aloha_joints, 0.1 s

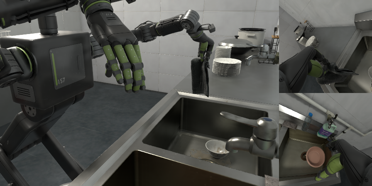R joints 123 46 -89 109 -97 104 -97, 460 -208 1109, 0 0 -100, 91 -42 0, 96, tips 15 -12 123, 21 106 124, 4 106 125, -13 107 122, -28 104 102. L joints 107 66 -90 94 54 -104 80, 503 484 1017, 0 10 -99, -46 -88 -9, 1, tips 8 -36 123, 22 -49 125, 3 -54 128, -12 -47 122, -28 -49 109. Torso joints 329. Camera 702 -600 1248, -43 83 -35, 89 45 -1
[1.859, 1.143, -1.577, 1.642, 0.946, -1.814, 1.403, 0.01, 0.008, -0.036, 0.123, 0.022, -0.049, 0.125, 0.003, -0.054, 0.128, -0.012, -0.047, 0.122, -0.028, -0.049, 0.109, 2.155, 0.796, -1.549, 1.906, -1.695, 1.812, -1.686, 1.00, 0.015, -0.012, 0.123, 0.021, 0.106, 0.124, 0.004, 0.106, 0.125, -0.013, 0.107, 0.122, -0.028, 0.104, 0.102, 0.329]

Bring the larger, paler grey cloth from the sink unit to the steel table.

[1.847, 1.128, -1.578, 1.546, 0.910, -1.819, 1.410, 0.00, 0.021, -0.078, 0.101, 0.018, -0.025, 0.112, 0.005, -0.037, 0.118, -0.012, -0.047, 0.122, -0.027, -0.050, 0.109, 2.156, 0.797, -1.549, 1.907, -1.695, 1.812, -1.686, 1.00, 0.015, -0.012, 0.123, 0.021, 0.106, 0.124, 0.004, 0.106, 0.125, -0.013, 0.107, 0.122, -0.028, 0.104, 0.102, 0.329]
